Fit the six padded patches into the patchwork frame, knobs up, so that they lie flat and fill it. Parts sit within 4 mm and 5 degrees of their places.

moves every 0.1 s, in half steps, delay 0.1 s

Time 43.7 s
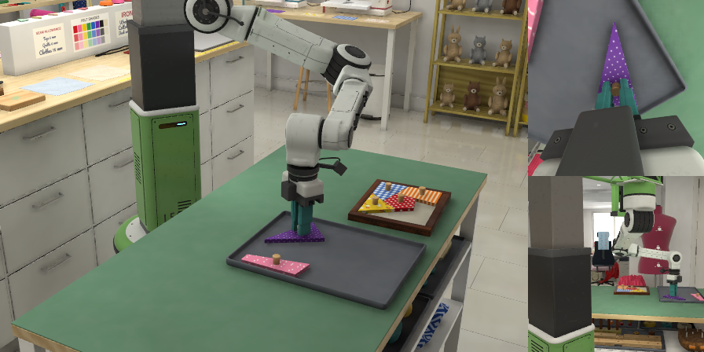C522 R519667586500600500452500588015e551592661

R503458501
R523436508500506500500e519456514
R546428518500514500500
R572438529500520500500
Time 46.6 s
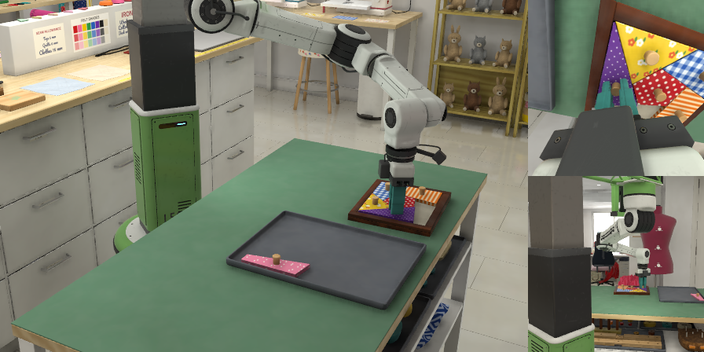C522 R577665608501600500501500600015e555583685

hold
R498502501
hold
hold
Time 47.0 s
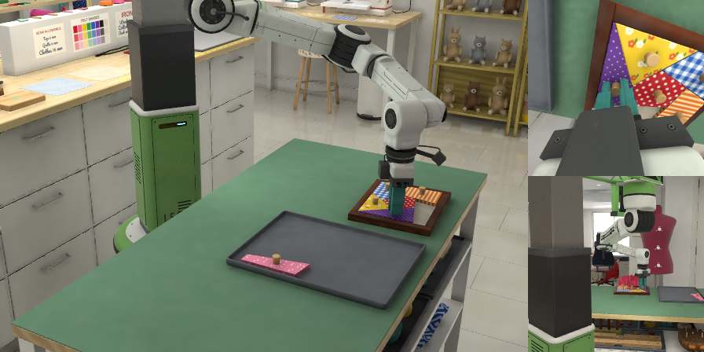C522 R576666609500600500501500600021e555583685

hold
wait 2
R500480500500500500510
R495458498
R475438480e510460498
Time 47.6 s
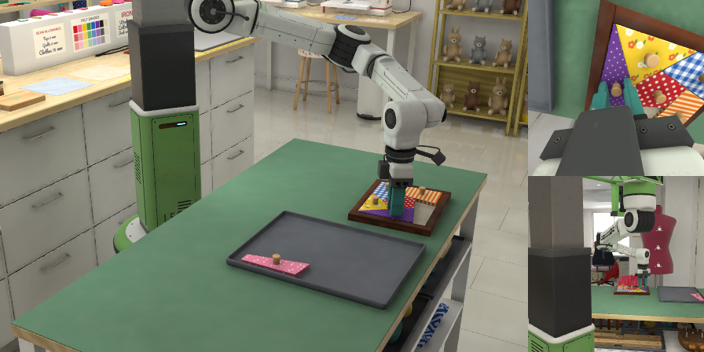C522 R576665609500600500501500600026e555583685

R450436462
R428452445
R415472435500500500500
R408488429e501500435
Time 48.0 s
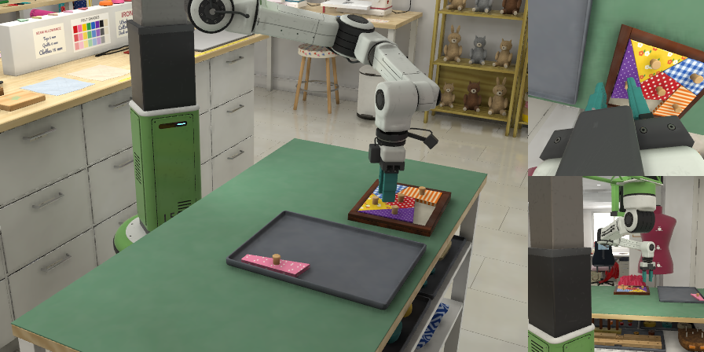C522 R567653602500600500501500600036e557576681

R408496428e498502427
R408500429e494506422
R407500430e491508424
R407500430e486508419
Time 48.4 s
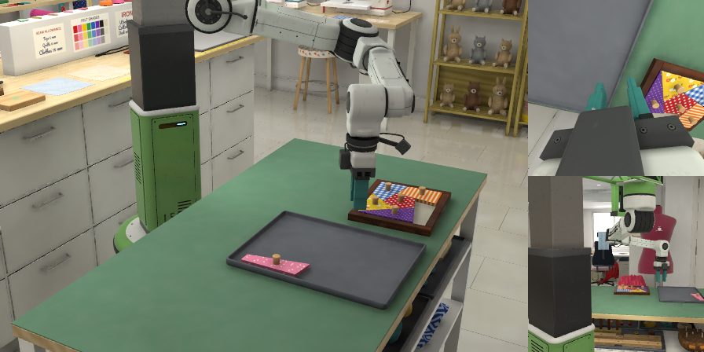C522 R548651586500600500501500600036e557577667

R407500430e480510415
R408500429e475508413
R408500429e470506411
R408504429
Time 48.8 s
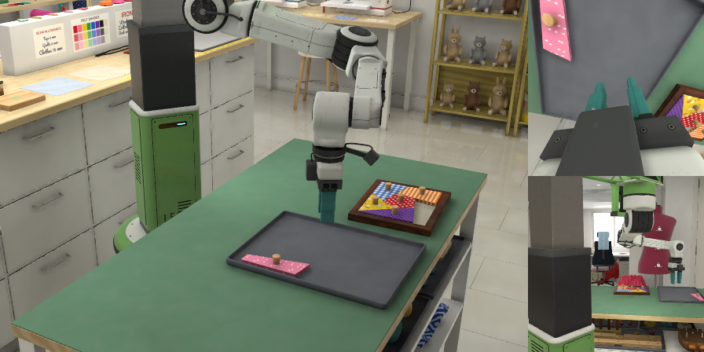C522 R529651572500600500501500600036e553578649

R411508430
R421516439
R434522449
R457526468
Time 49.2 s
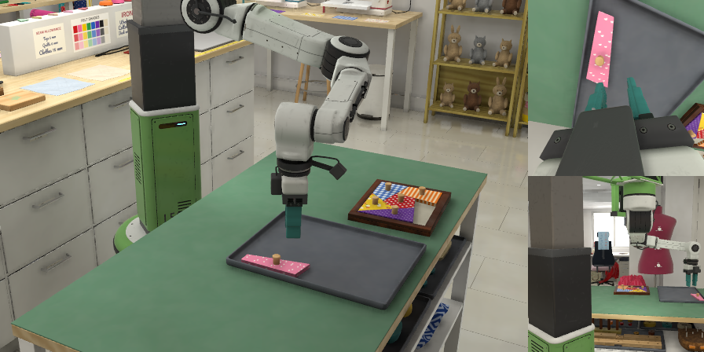C522 R511653557500600501501499600036e545581631

R478526483e482510477
R493516494
hold
hold
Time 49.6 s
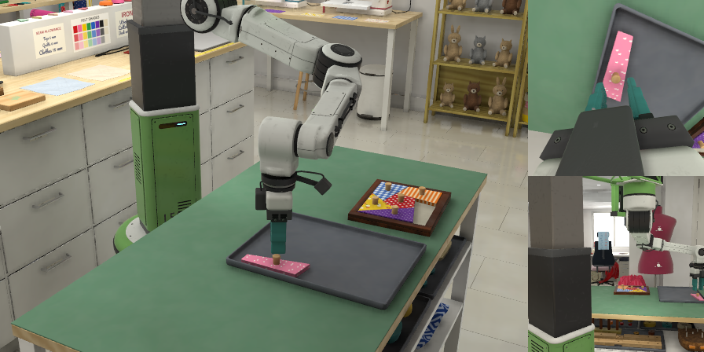C522 R505658553500600501501499600036e540584625

hold
hold
hold
R499514503
R497530503
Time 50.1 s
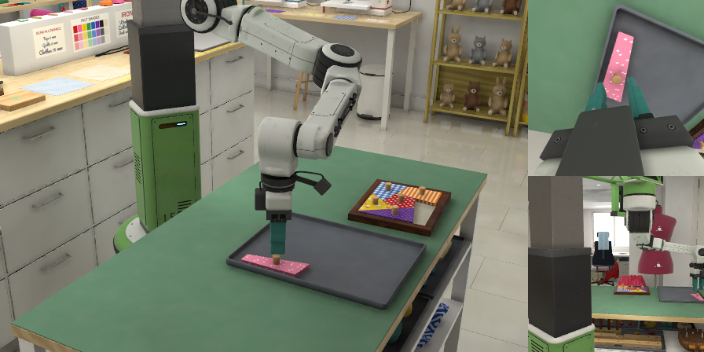C522 R505658552500600500501500600036e540584625

R499538503
R501534502500500500464
R500524500
R498514501
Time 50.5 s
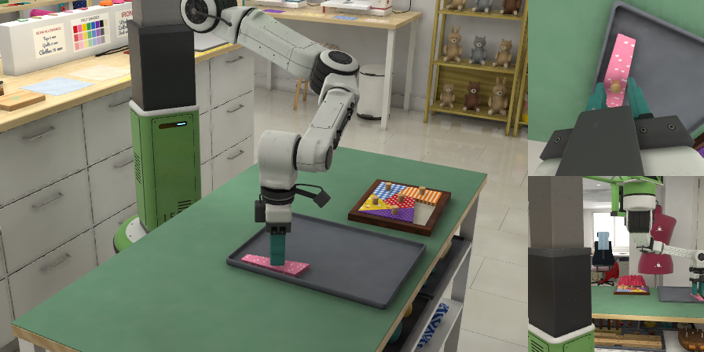C522 R505666553500600500501500600036e539588626

hold
hold
hold
hold
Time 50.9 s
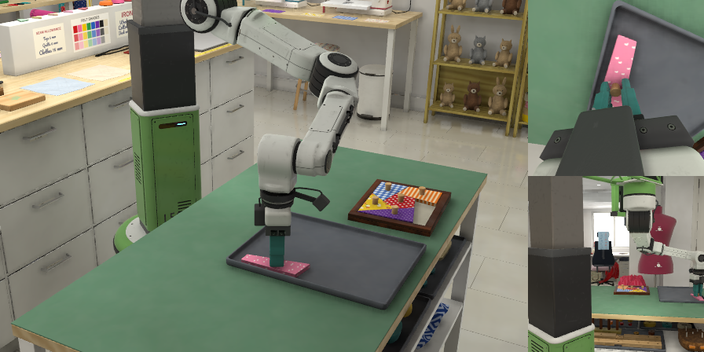C522 R504667553500600500501500600017e538589626

hold
hold
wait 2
R500478500
R505456502500498500500
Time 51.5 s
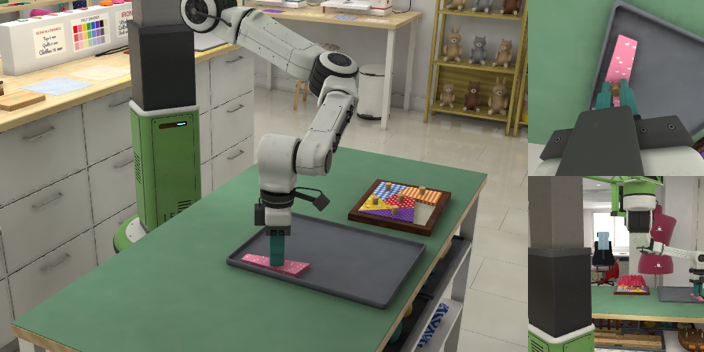C522 R504667553500600500501500600015e538589626

R524434516500490500500e527460519
R545426531500480500500
R568440546500466500500
R580464554500456500500
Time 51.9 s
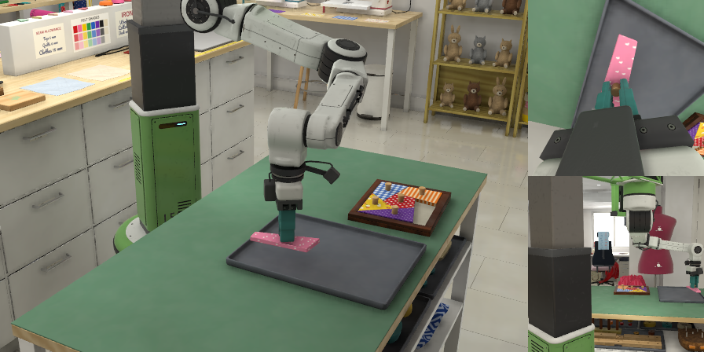C522 R511653557500600500491500600015e544582630

R586484558502452499500e537492575
R589494559502452499500e532496578
R591498560500450500500e527496577
R591498560500450500500
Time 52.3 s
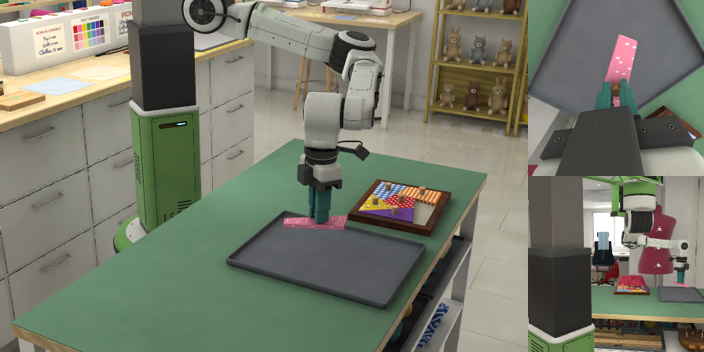C522 R529650569500600500457500590015e551580646

R590500561500452500500
R589500559500452500500
R591500558500450500500
R591498560502450499500e508496562
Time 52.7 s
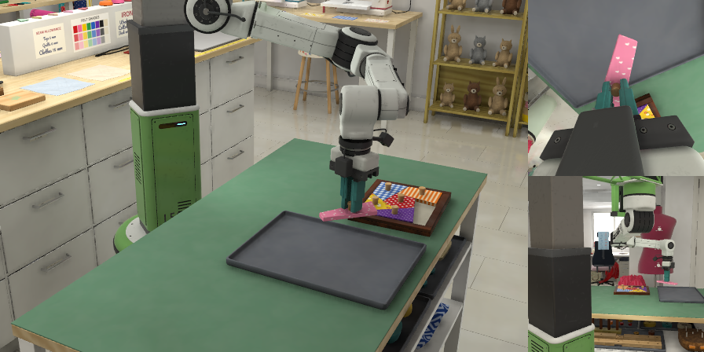C522 R548650582500600500428500569015e555581662

R590498561502450499500e506494556
R589498559500452500500e502498553
R591500558500452500500e501498549
R591502560500452500500e500498543
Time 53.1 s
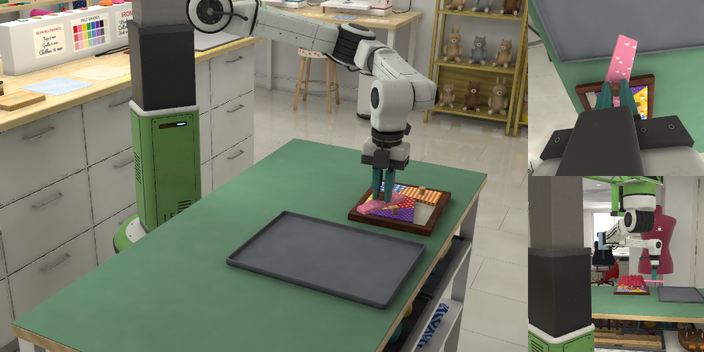C522 R567650595500600500408500539015e556580674

R590504561500450500500e498502538
R589508559499452498500e498502531
R580516554501462497500
R568522546501474497500
